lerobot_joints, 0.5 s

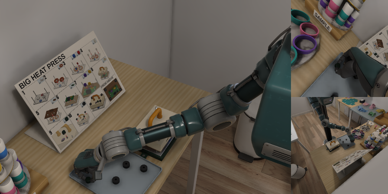R joints 31 -1 -50 60 -2 -51 42, 586 98 20, 1 0 -100, 98 19 1, 5, tips 15 32 124, 15 62 125, 6 44 72, -10 40 64, -21 39 57. Torso joints 843. Base. Camera 73 631 1024, 35 -66 -66, -88 -47 -1
{"j1.pos": 30.8, "j2.pos": -1.2, "j3.pos": -50.1, "j4.pos": 59.5, "j5.pos": -2.2, "j6.pos": -51.2, "j7.pos": 41.9, "grip.pos": 6, "thumb_x.pos": 15.2, "thumb_y.pos": 32.5, "thumb_z.pos": 124.0, "index_x.pos": 15.4, "index_y.pos": 62.1, "index_z.pos": 124.8, "middle_x.pos": 6.5, "middle_y.pos": 43.7, "middle_z.pos": 71.5, "ring_x.pos": -10.0, "ring_y.pos": 40.2, "ring_z.pos": 63.6, "little_x.pos": -21.1, "little_y.pos": 39.0, "little_z.pos": 57.5, "t1.pos": 843.2, "forward.pos": 0.0, "left.pos": 0.0, "turn_left.pos": 0.0}

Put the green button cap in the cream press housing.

{"j1.pos": 30.4, "j2.pos": -1.1, "j3.pos": -49.5, "j4.pos": 61.9, "j5.pos": -3.1, "j6.pos": -53.9, "j7.pos": 42.9, "grip.pos": 0, "thumb_x.pos": 16.7, "thumb_y.pos": 44.4, "thumb_z.pos": 120.1, "index_x.pos": 17.2, "index_y.pos": 50.9, "index_z.pos": 121.0, "middle_x.pos": 6.5, "middle_y.pos": 43.9, "middle_z.pos": 66.9, "ring_x.pos": -9.9, "ring_y.pos": 40.2, "ring_z.pos": 58.8, "little_x.pos": -20.8, "little_y.pos": 39.6, "little_z.pos": 53.9, "t1.pos": 843.2, "forward.pos": 0.1, "left.pos": 0.1, "turn_left.pos": 0.0}
